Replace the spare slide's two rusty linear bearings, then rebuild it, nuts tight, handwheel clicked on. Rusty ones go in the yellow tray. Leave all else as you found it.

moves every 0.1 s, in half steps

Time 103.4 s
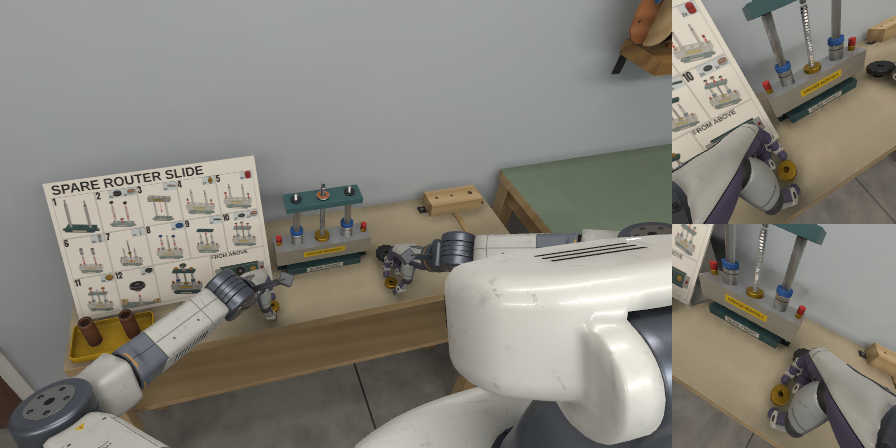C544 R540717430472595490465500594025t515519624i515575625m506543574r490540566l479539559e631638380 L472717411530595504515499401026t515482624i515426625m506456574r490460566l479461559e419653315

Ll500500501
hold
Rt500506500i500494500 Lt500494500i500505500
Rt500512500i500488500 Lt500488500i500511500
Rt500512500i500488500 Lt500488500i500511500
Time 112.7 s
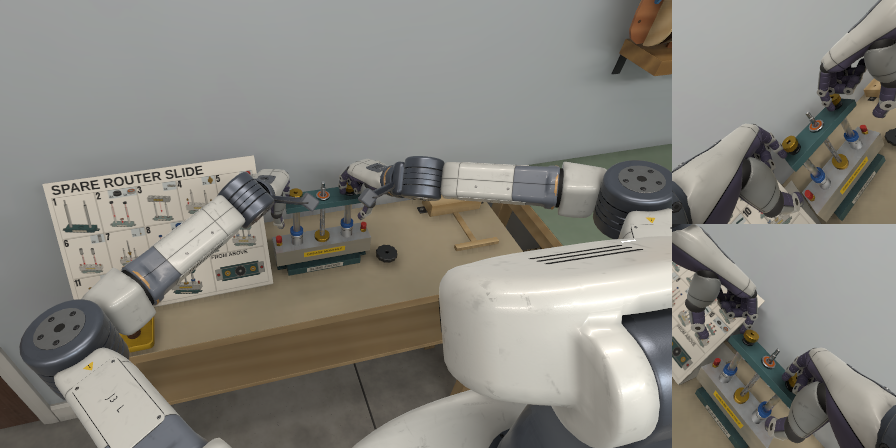C544 R513668445477595520445470578037t514509624i516579626m507544574r490540566l478539560e616614387 L478668438510595529491529405036t515491625i515424625m507457574r490460566l478461560e425633332

R519502536i500506500 L539502522i497490500
R537500528 L547500502i499491500
R546500518i498503499 L549498485i501496500
R547498496 L535498470i502502500
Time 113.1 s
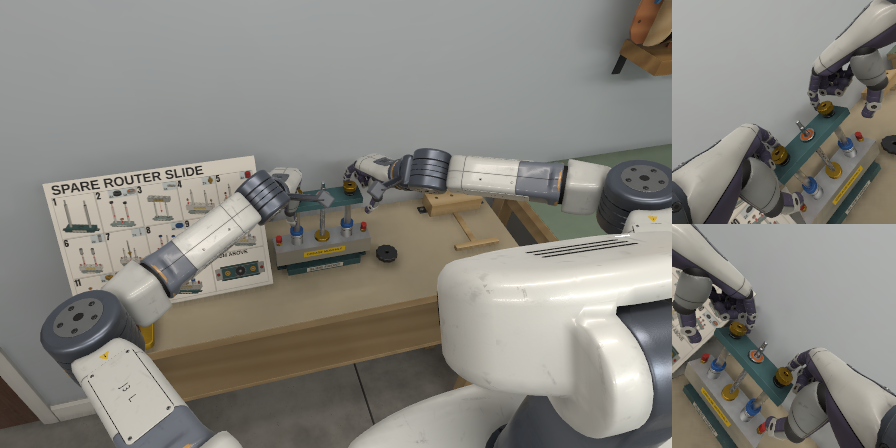C544 R519668450478595520445471578043t515509624i516591625m507544574r490540566l478539560e617614386 L485668439510595528492529405044t515491625i512406624m507457574r490460566l478461560e428634335

R534496472i498494500 L515496460i503507501
R511496458i499492500 L485496460i502510501
R487496455i500492501 L463498472i501511501
R467500470i501494500 L453502495i499510500
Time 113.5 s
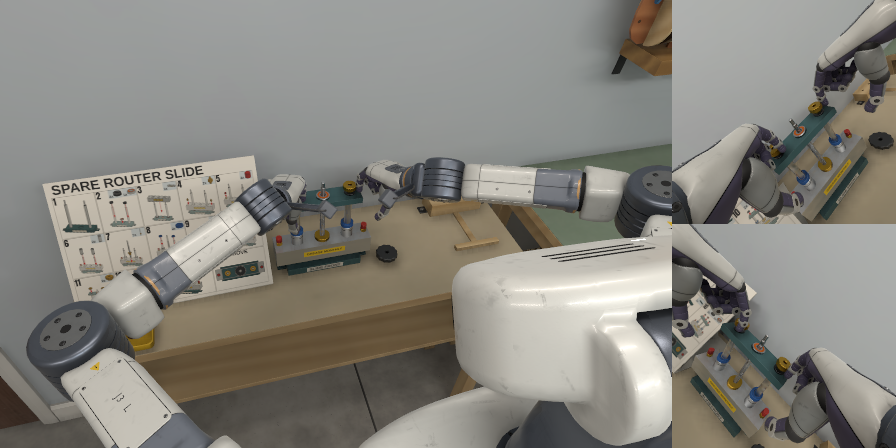C544 R522667443477595521447470579039t515509624i513583625m507544574r490540566l478539560e622615385 L485667433510595529490530405039t515491625i518417626m507457574r490460566l478461560e425634332

R454502485i502496501 L451504518i498506500e491490492
R457504509i502500501 L466506534i498499500
R472504528i501503501 L491506540i498495500
R496502537i501506500 L519504533i497491500
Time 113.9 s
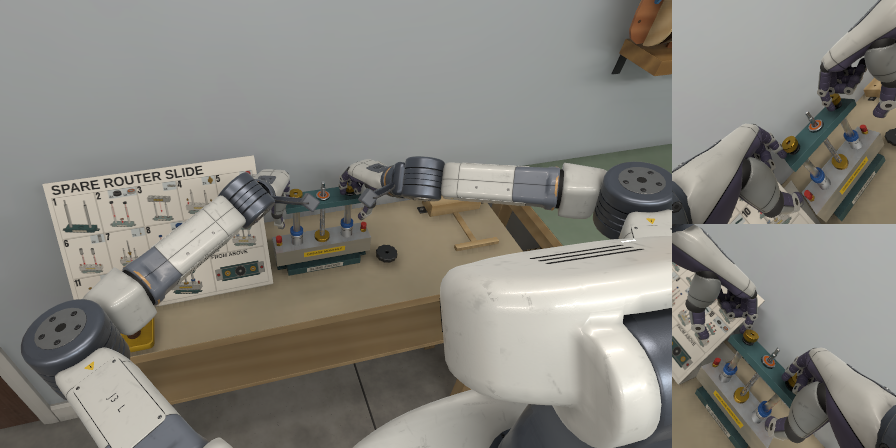C544 R513668445478595520445470578037t514509624i516579626m507544574r490540566l478539560e616615387 L478668438510595529491529405035t515491625i515424625m507457574r490460566l478461560e425633332

R516502536i500506500 L536502522i498490500
R520500526i499506499 L533500511i500491500
Ri498504499 Li501495500
Ri497500499 Li502500500
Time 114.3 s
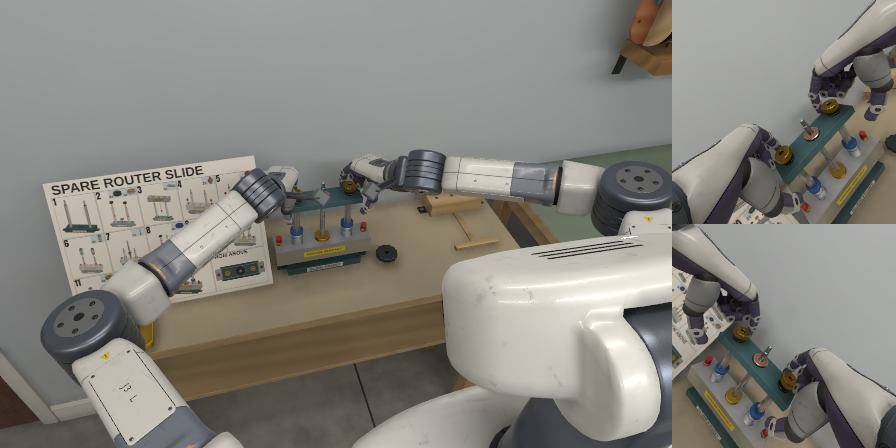C544 R516668449477595520445470578042t515509624i517589625m507544574r490540566l478539560e615615387 L482668441509595528492529405042t515491625i513411625m507457574r490460566l478461560e428633335

Ri497498500 Li503501501
Ri497496500 Li503503501
Ri498494500 Li503505501
R517498502i499493500 L515498492i502506500
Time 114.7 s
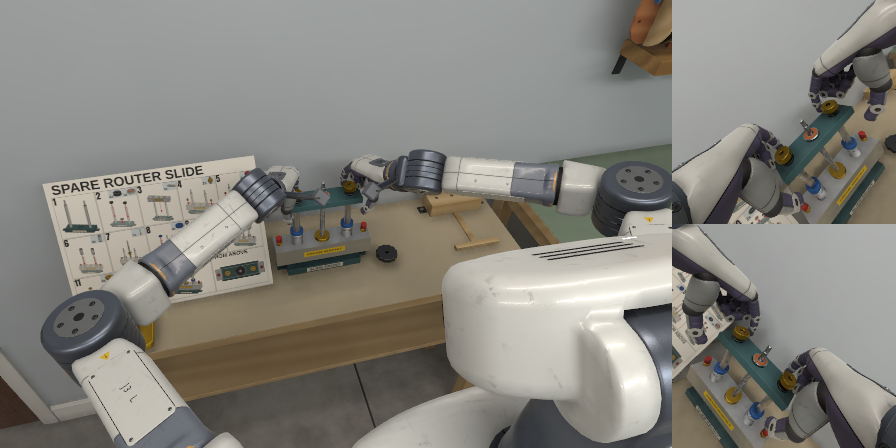C544 R515668449477595520445470578042t515509624i514589625m507544574r490540566l478539560e615615387 L482668441510595528492529405042t515491625i515411625m507457574r490460566l478461560e428633336

R531498504 L528500485i501507500
R539498495i500492501 L530502473i501508500
R537496477i500491501 L518500460i501510501
R519496461i501491501 L494498459i501511500
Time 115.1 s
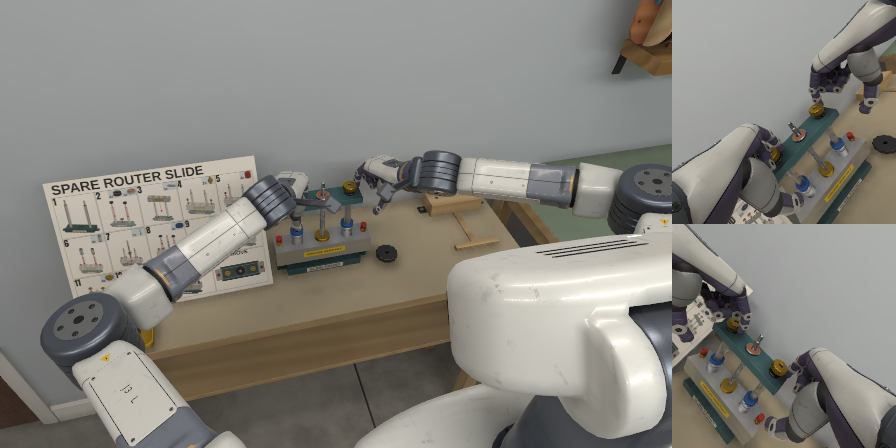C544 R523668448477595520446470579039t515509624i513583626m507544574r490540566l478539560e621615386 L487669436510595528491529405041t515491625i517414626m507457574r490460566l478461560e427634335

R495498455i502492500e511498497 L470498467i500510500
R474502469i501501500e493496502 L458500489i499505500
R462502485i501504500 L457504512i498499500
R463504505i500505500 L474504528i499496500e502490504
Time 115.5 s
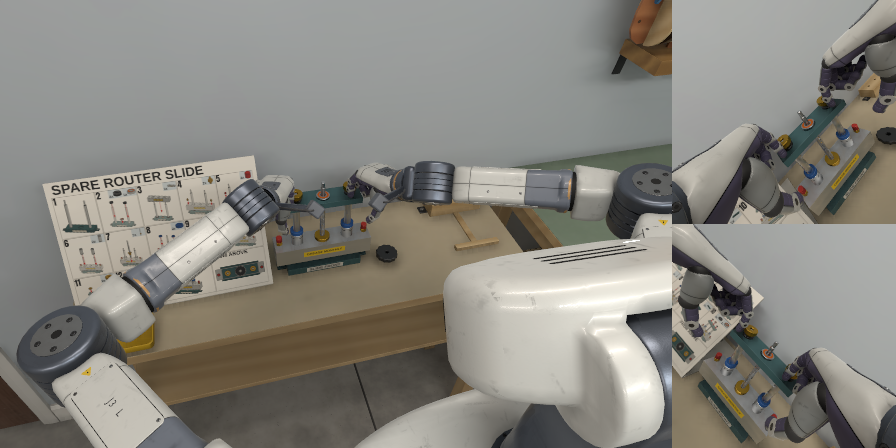C544 R517668442477595521446470578037t514509624i515579626m507544574r490540566l478539560e620615386 L479668434510595529491529405036t515491625i516422625m507457574r490460566l478461560e423634330

R473502524i500505500 L490500537i499492500
R487502535i500508499 L513500533i499492500
R508502539i499509499 L532502527i500490500
R527502536 L535500515i501491500
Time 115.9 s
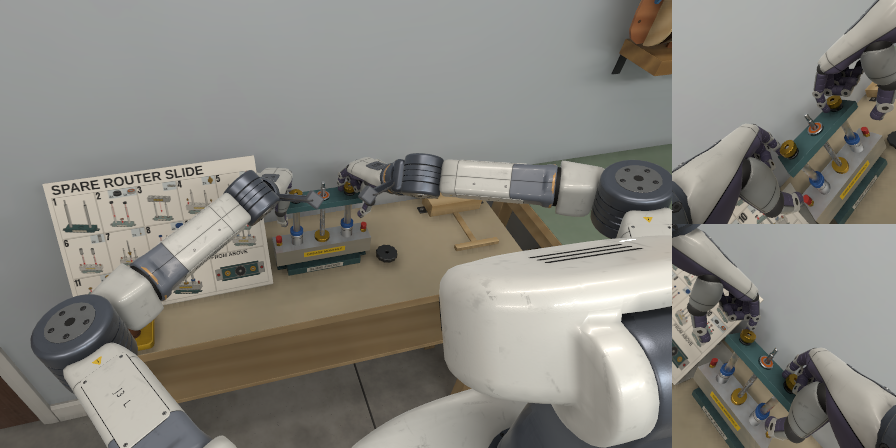C544 R514668446477595520445470578039t514509624i517583625m507544574r490540566l478539560e615614387 L479669440509595528492529405039t515491625i513417625m507457574r490460566l478461560e427633334

R544500526i498506500 L529500507i502494500
R548498503 Li503498500
R539498481i498496500 Li502501500
R517498467i499492501 L501498496i501502501
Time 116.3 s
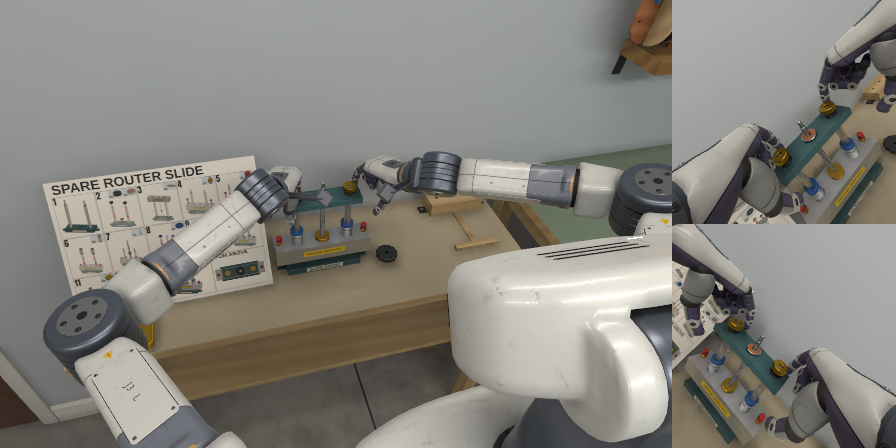C544 R522668448477595521446470579044t515509624i513593624m507544574r490540566l478539560e620614386 L483669441509595528491529405042t515491625i515410625m507457574r490460566l478461560e428633336

R495500461i500491501 Li501504501
R477500466i502490501 Li500505501
R459502474i503491501 Li500506500
R447502487i504492500 Li500506500
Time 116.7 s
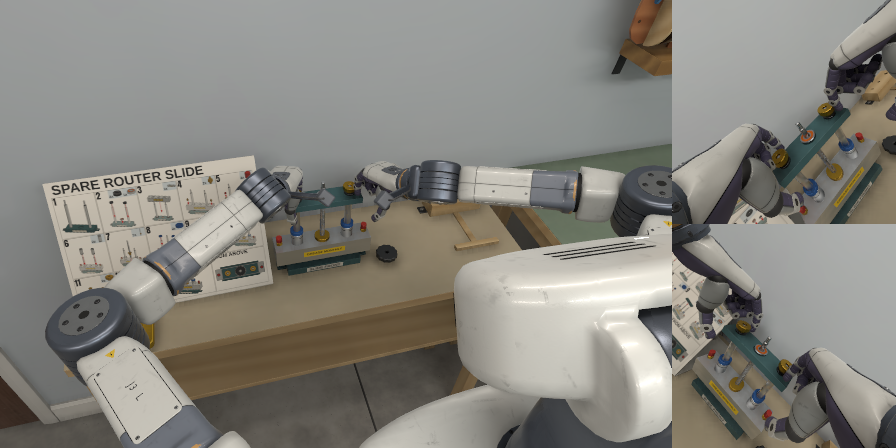C544 R519668443477595521447470579036t515509624i514577625m507544574r490540566l478539560e621615385 L484668441509595528491529405042t515491625i515412626m507457574r490460566l478461560e428633336

R450502511i503501500 Li500507500
R477502531i502506500
R506502538i500509501 Li499510500
R520500532i499510501
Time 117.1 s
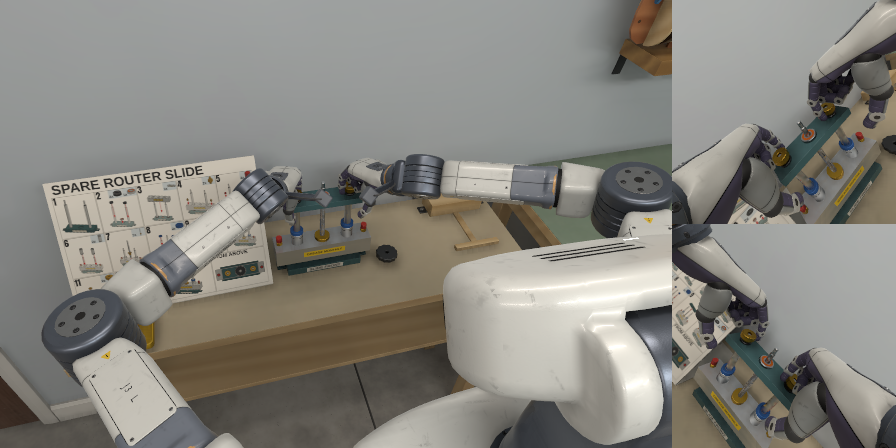C544 R514668447477595520445470578036t514509624i519577626m507544574r490540566l478539560e615615387 L484668441510595528491529405042t515491625i517411625m507457574r490460566l478461560e428633336

Ri499511500 Li498511500
R516500518i497511500 Li498512499
Ri496511499 Li498514499
Ri494509499
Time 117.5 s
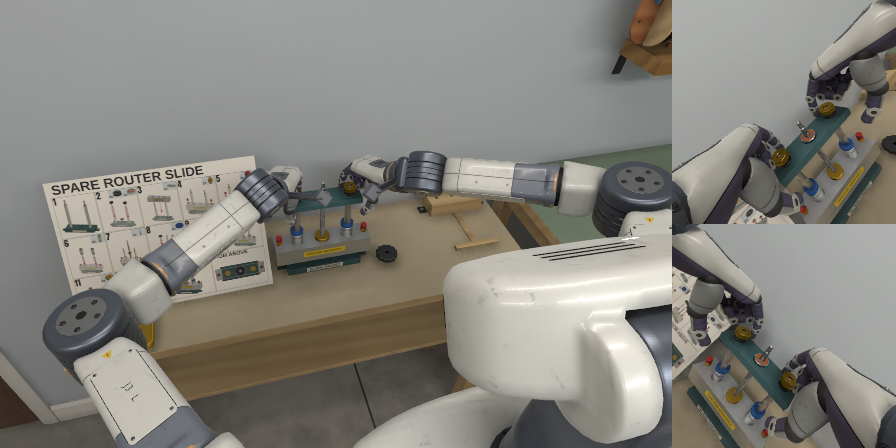C544 R516668449477595520445470578043t514509624i518590625m507544574r490540566l478539560e615615387 L484668441510595528490529405041t515491625i515413625m507457574r490460566l478461560e429633336

R516498506 L502500491i499514500
R527498503i495497500 L513500482
R532498494i497495500 L517500472i500514500
R529498480i498494500 L512500463
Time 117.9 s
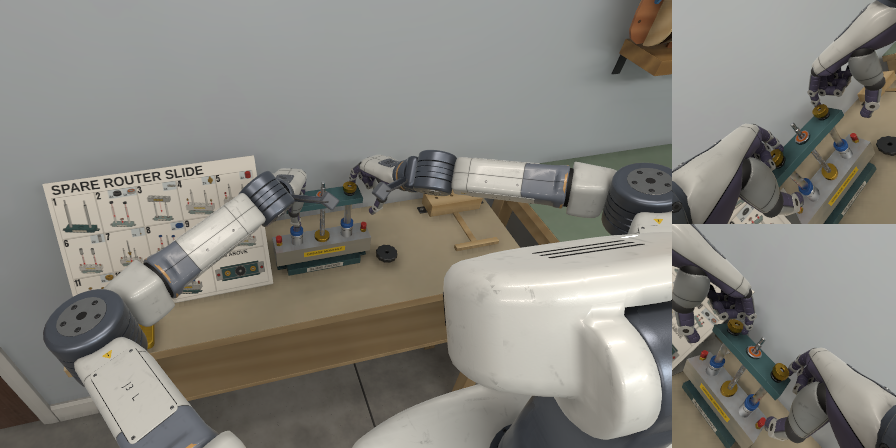C544 R521669449477595520446470579043t515509624i512589625m507544574r490540566l478539560e619615386 L487669439510595528491529405042t515491625i514411625m507457574r490460566l478461560e428633336

R517498467i500494500 L494500459i501517500
R497496459i501494500 L470500465i501518499
R476498464i502496500 L455498484i500507499
R458500478 L458500508i500492501
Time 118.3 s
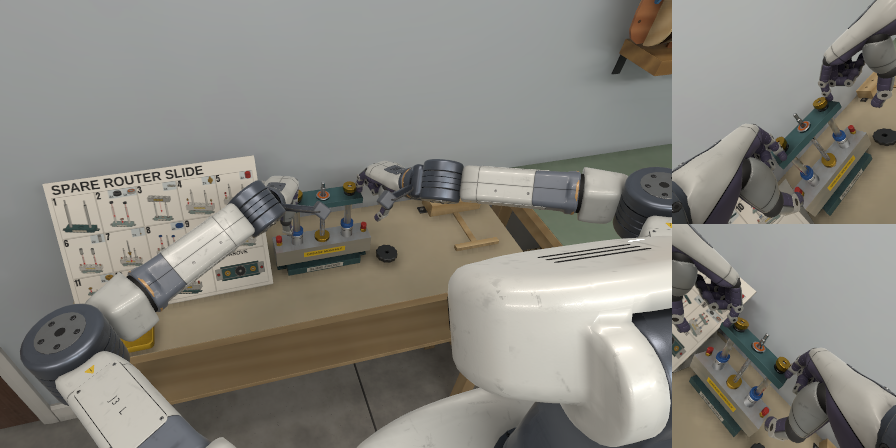C544 R523668444478595521448470580041t515509624i512586625m507544574r490540566l478539560e622615385 L483668433509595529491529405033t515491625i515429624m507457574r490460566l478461560e424634331

R447500490i503497501 L471500525i500488501
R442502501e454492512 L483500533i500489501e514488518
R444504511i503502501 L495502536i499483501e521492524
R456506519i503507501 L512504535i498476501e527496530
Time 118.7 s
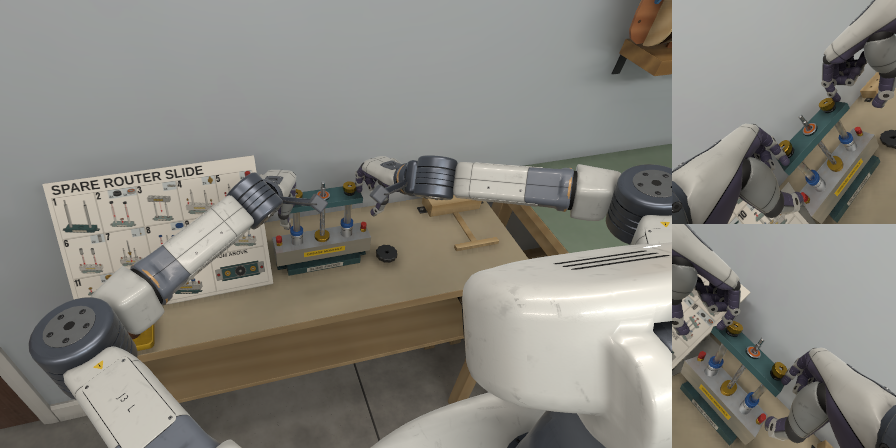C544 R521667448479595523451469581032t514509624i514569624m507544574r490540566l478539560e618615386 L481668437509595529491529405027t515491625i517440623m507457574r490460566l478461560e425633333

R464510516i503514501m499500501 L517506529i498467501
R465512509i503522501 L515508525i498460501
Ri503528501 Li498454500
Ri503532501 Li499449498
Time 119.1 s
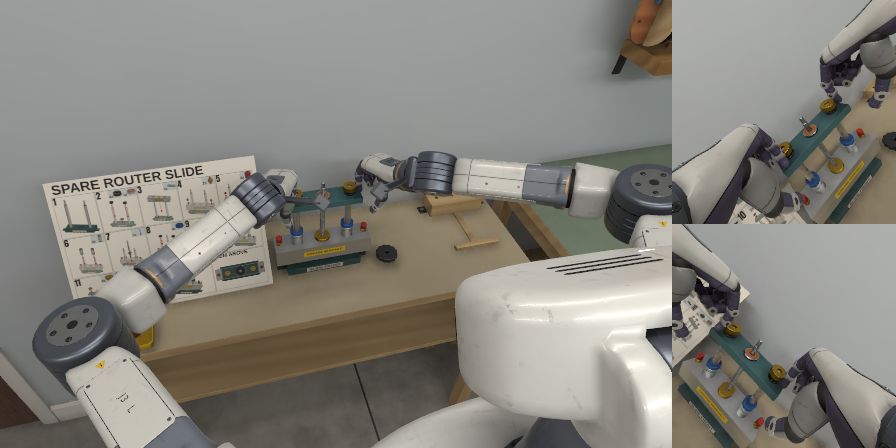C544 R521667449478595523449469580030t514509624i515565623m506544574r490540566l478539560e617614386 L482668437509595529492530405027t515491625i516441623m507457574r490460566l478461560e427633334

Ri504536500 Li500446496
Ri505539499 Li501446496
Ri506543498 Li501445496
Ri507545497 Li502444495
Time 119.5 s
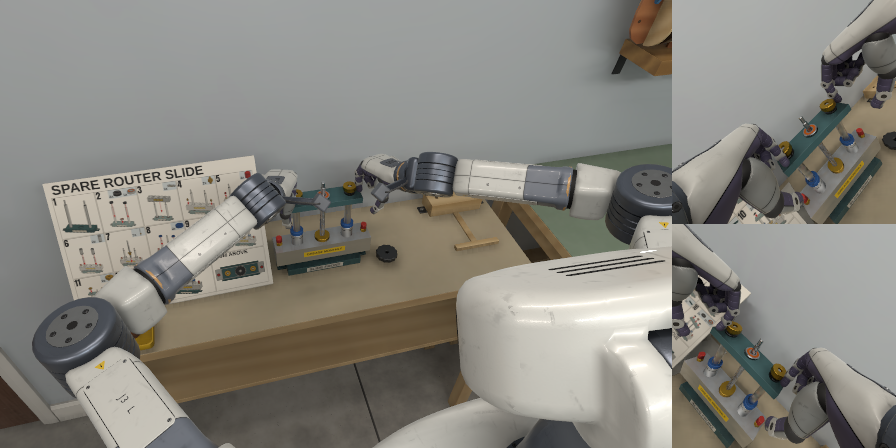C544 R521667448478595523449469580031t514509624i515568624m506544574r490540566l478539560e618615386 L482668437508595529493530405028t515491625i516439624m507457574r490460566l478461560e427633334

R464512507i508548495 Li503444495
Ri509548494
Li504444494
Ri501494502
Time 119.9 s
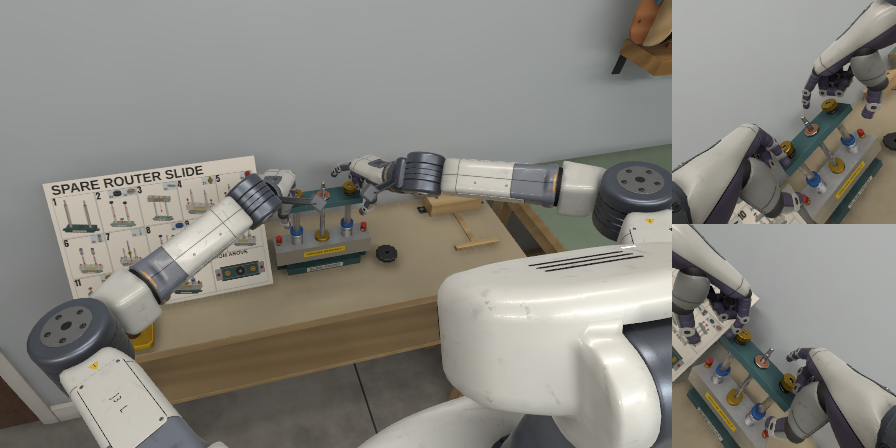C544 R514667448478595521446470578055t514509624i523615619m506544574r490540566l478539560e615615387 L481668437510595530492530405027t515491625i518440624m507457574r490460566l478461560e426633334

Ri494475506
Ri493473506 Li503444494
Ri496482502 Li501443494
Ri498490501 Li500443494
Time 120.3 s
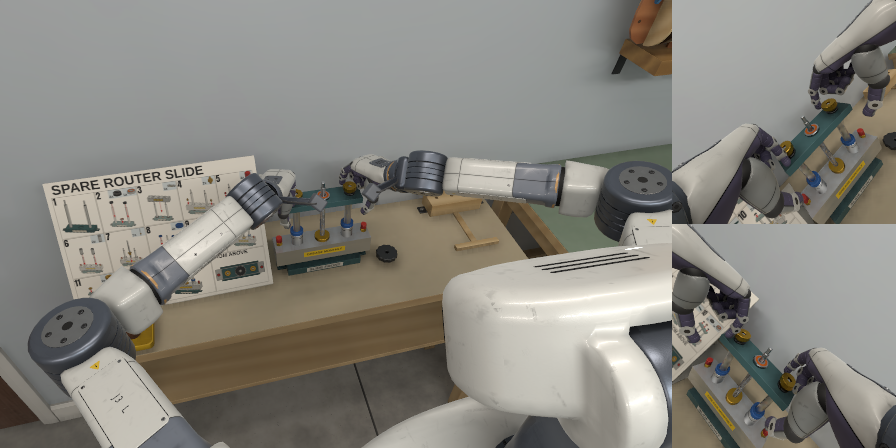C544 R515667448477595521446470578044t515509624i516592625m506544574r490540566l478539560e615614387 L481668438510595530492530405027t515491625i518440624m507457574r490460566l478461560e426633334

Ri498490500
Ri499489500 Li499444494
R510510509t500505500i499496500 L515506522t500493500i498450496
R521510503i500498500 L512506508i498450496
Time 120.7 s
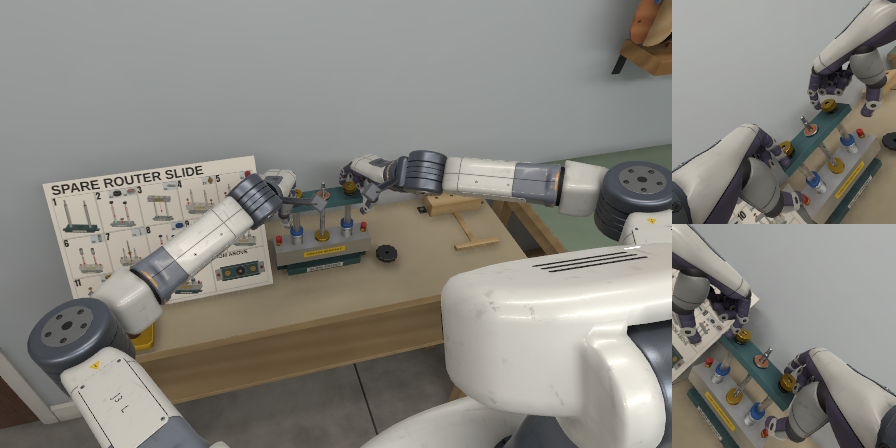C544 R515667448477595521445470578042t515511624i515592625m506544574r490540566l478539560e615614387 L481668437510595530492530405025t515488625i517440625m507457574r490460566l478461560e426633334

R538510494 L509506490i498451496
R556506486t500503500i499496501 L504506469
R559498483496502502500t500503500i498492502 L501496460499500499500i499461495
R538480491490502505500t501505500i499483503m500500499l501500499 L502466477498494496500i499473495
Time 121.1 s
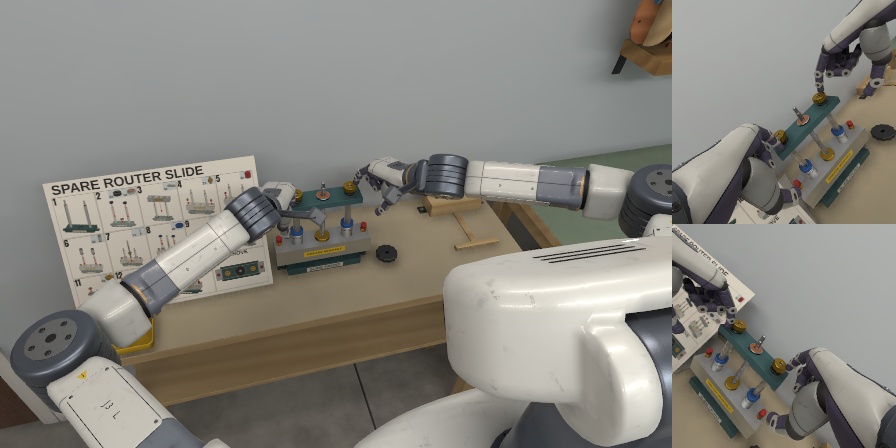C544 R525667445476595520446470579040t515515624i515596625m506544574r490540566l478539560e624614384 L481670430510596527492528404038t515484625i515406625m507457574r490460566l478461560e422634329

R509462505483504509500t501506500i500483502m501500498r500500498l501501498 L503438500501490490500i499485497
R486460512477504514500t501507500i501488501m501500497 L503432511506482484500i499490498
R481474512473506518500t500508499i500491500m500500497r500500497l500501498 L502436510512474481500i499489498
R481486512470506521500t499496500i499497499m500500502r500500502l500500502 L499440510515470478500i498487498e503500503
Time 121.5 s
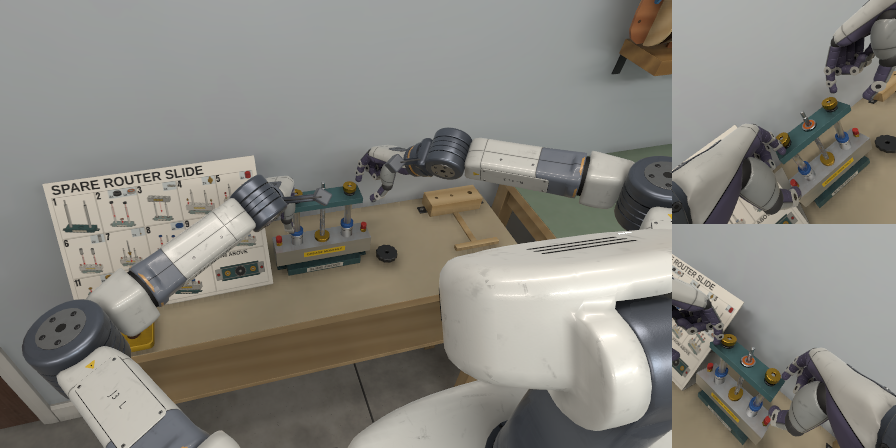C544 R522662448468595506451478584025t515522624i516581626m507544572r490540564l479540558e623611384 L482668432515596523506522403032t515484625i516417626m507457574r490460566l478461560e424634331

R482490514469506523500i499497499 L496444513516468477500i497486498e503500503
R478498521469506523500t500493501r500500502l500500502 L499504513503468479500i500505500
R476508532467508521500 L500516524500468479500i501517501
R476508529470506521500 L498510523500470479500i501517501
